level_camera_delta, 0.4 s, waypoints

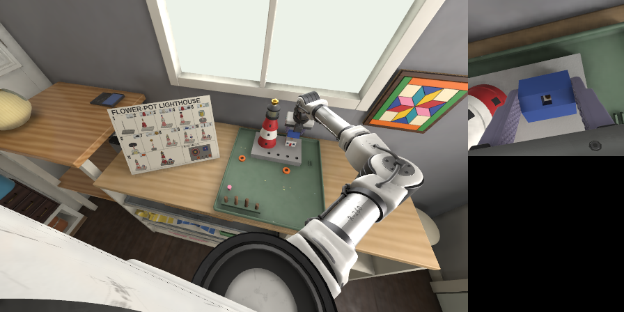R 288 582 623, 9 94 33, 97 -1 -24, 55. Base. Camera 701, 0 78 63, 100 0 0

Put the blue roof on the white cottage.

R500515500500500500490
